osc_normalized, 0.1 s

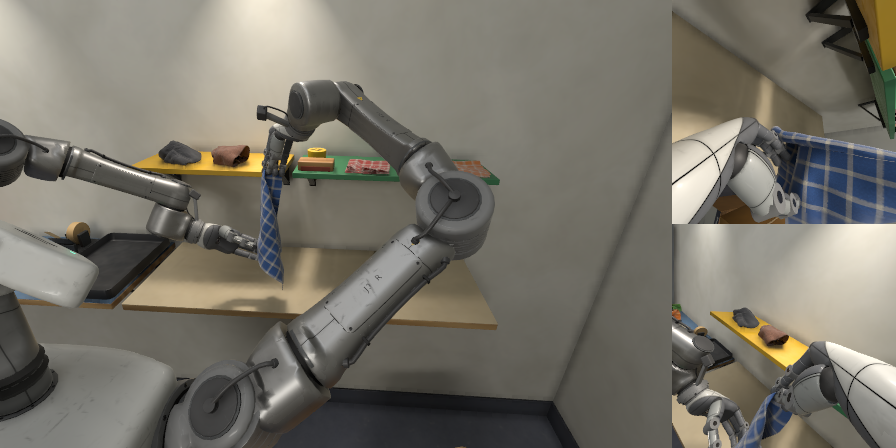R 588 -170 391, 10 33 -94, 92 32 21, 0, tips 19 54 132, 28 59 137, 6 47 131, -12 51 132. L 575 -127 190, -35 -93 -10, -77 23 60, 47, tips 13 -19 134, 25 -82 136, 6 -83 136, -11 -83 131. Base. Camera -194 -364 622, 91 4 -42, 5 -100 2

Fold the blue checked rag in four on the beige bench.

[0.000, 0.002, 0.000, 0.000, 0.000, 0.000, 1.00, 0.000, 0.000, 0.000, 0.000, 0.000, 0.000, 0.000, 0.000, 0.000, 0.000, 0.000, 0.000, -0.001, -0.030, 0.002, -0.004, 0.001, 0.020, 0.09, 0.000, 0.000, 0.000, 0.000, 0.000, 0.000, 0.000, 0.000, 0.000, 0.000, 0.000, 0.000, 0.000, 0.000, 0.000]
